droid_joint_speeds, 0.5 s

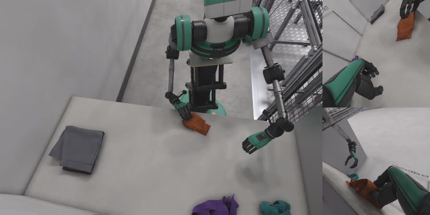R joints -29 6 9 105 138 -45 -129, 392 -184 885, 81 43 -40, 35 18 92, 5, tips 14 29 123, 21 50 125, 3 49 127, -13 48 122, -28 49 109. L joints 56 19 -34 57 71 -74 -65, 618 114 930, 12 -3 -99, -23 97 -6, 34, tips 15 -22 124, 21 -71 125, 4 -71 125, -13 -72 122, -28 -74 109. Torso joints 322. Base. Camera 908 -317 1950, -49 -4 -87, 5 100 -8

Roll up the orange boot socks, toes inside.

[-0.14, 0.35, -0.05, 0.22, -0.15, 0.34, 0.35, 1.00, 0.000, 0.000, 0.000, 0.000, 0.000, 0.000, 0.000, 0.000, 0.000, 0.000, 0.000, 0.000, 0.000, 0.000, 0.000, 0.00, 0.00, 0.00, 0.01, 0.00, 0.00, 0.00, 0.65, 0.000, 0.000, 0.000, 0.000, 0.000, 0.000, 0.000, 0.000, 0.000, 0.000, 0.000, 0.000, 0.000, 0.000, 0.000, -0.002, 0.000, 0.000, 0.000]
